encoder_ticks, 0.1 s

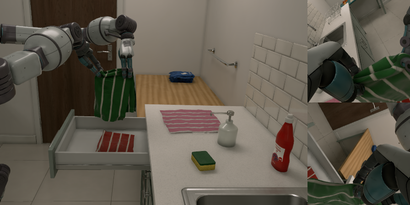R joints 97 54 -70 122 73 -56 -27, 672 -93 1166, 57 -5 -82, 8 100 0, 0, tips 22 49 151, 29 69 154, 6 69 153. L joints 102 17 -68 70 98 -76 -41, 803 -103 1162, 4 0 -100, 1 100 0, 1, tips 22 -49 151, 30 -70 154, 6 -70 153. Torso joints 508. Base. Camera 618 -1461 1503, 22 92 -33, 97 -22 5
3151,2667,1253,3440,2874,1412,1741,0,22,49,151,29,69,154,6,69,153,3206,2237,1274,2840,3168,1182,1581,1,22,-49,151,30,-70,154,6,-70,153,508,0,0,2048

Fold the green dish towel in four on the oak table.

3151,2666,1253,3440,2874,1411,1741,0,23,56,149,29,63,152,6,68,153,3206,2237,1274,2840,3168,1183,1581,0,22,-54,149,30,-65,152,6,-68,153,508,6,23,2048
